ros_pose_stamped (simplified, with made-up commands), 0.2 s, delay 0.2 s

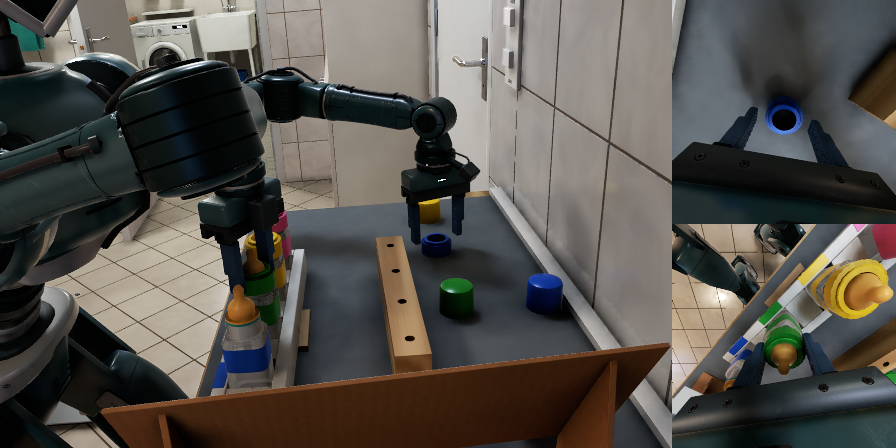R 298 -46 138, 0 0 -100, 53 85 0, 51. L 585 239 50, 0 0 -100, -95 -32 0, 71. Base. Camera 434 -766 509, -3 92 -39, 100 -1 -8
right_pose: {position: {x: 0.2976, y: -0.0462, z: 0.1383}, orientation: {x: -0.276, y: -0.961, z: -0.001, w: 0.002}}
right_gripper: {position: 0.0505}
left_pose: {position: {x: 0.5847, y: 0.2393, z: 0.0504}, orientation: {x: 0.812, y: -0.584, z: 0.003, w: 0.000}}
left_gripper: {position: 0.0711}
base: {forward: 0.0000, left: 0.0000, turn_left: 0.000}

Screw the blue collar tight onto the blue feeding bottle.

right_pose: {position: {x: 0.2979, y: -0.0466, z: 0.1384}, orientation: {x: -0.262, y: -0.965, z: -0.001, w: 0.002}}
right_gripper: {position: 0.0685}
left_pose: {position: {x: 0.5848, y: 0.2391, z: 0.0265}, orientation: {x: 0.812, y: -0.584, z: 0.003, w: 0.000}}
left_gripper: {position: 0.0501}
base: {forward: 0.0001, left: 0.0002, turn_left: 0.000}
